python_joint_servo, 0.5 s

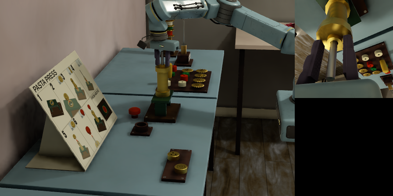R joints 37 73 92 85 145 -115 16, 634 19 212, 0 0 -100, 94 -33 0, 31. Torso joints 499. Camera 332 1792 727, 18 -92 -34, -98 -19 -2
arm.servo_j([0.638, 1.272, 1.614, 1.475, 2.531, -2.010, 0.286])
arm.gripper.move(0.031)
torso.move(0.499)

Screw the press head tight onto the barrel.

arm.servo_j([0.589, 1.451, 1.848, 1.491, 2.547, -2.353, -0.546])
